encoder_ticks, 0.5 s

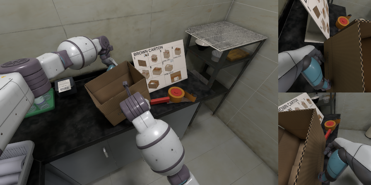R joints 32 3 -40 118 -9 -104 111, 595 91 123, 30 56 -78, 50 -78 -37, 74, tips 19 11 153, 30 105 155, 6 105 154. L joints 90 28 -83 46 103 -90 -10, 770 231 127, -75 2 -66, -54 55 64, 75, tips 21 -11 153, 30 -106 154, 6 -106 155. Torso joints 526. Base. Head 6 46. Camera 160 8 703, 69 7 -72, 10 -100 0
2415,2087,1596,3391,1940,867,3309,74,19,11,153,30,105,155,6,105,154,3071,2371,1108,2576,3216,1019,1938,75,21,-11,153,30,-106,154,6,-106,155,526,0,0,2048,2112,2569

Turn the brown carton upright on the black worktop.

2410,2134,1618,3358,2108,925,3428,76,35,9,154,32,105,155,6,105,154,3070,2230,1034,2374,3162,942,1908,74,33,-11,153,32,-105,154,6,-106,155,526,0,0,2048,2113,2569
